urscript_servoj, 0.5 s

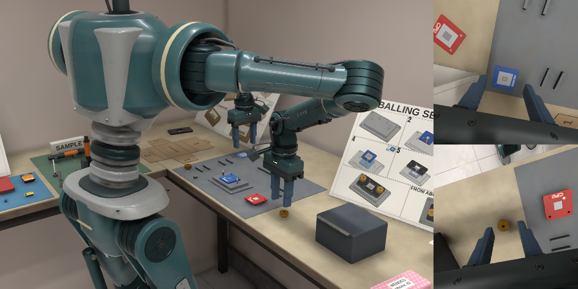R joints 85 63 -124 126 -115 62 -94, 301 -254 50, -3 1 -100, 27 96 0, 40. L joints 58 11 -62 58 -127 88 -63, 558 93 49, 0 -1 -100, -98 20 0, 60. Torso joints 478. Base. Camera -632 -934 638, 67 65 -35, 69 -72 -2
servoj([1.4855, 1.0925, -2.1555, 2.2063, -2.0056, 1.0849, -1.6390]) # right
rq_move(163) # right
servoj([1.0083, 0.1952, -1.0840, 1.0087, -2.2136, 1.5442, -1.0918]) # left
rq_move(115) # left
set_torso([0.478])
set_base([0.000, 0.000, 0.0000])

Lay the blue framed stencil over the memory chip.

servoj([1.4728, 1.1278, -2.1494, 2.2196, -2.0383, 1.0834, -1.6922]) # right
servoj([1.0070, 0.1930, -1.0881, 1.0110, -2.2206, 1.5407, -1.0889]) # left
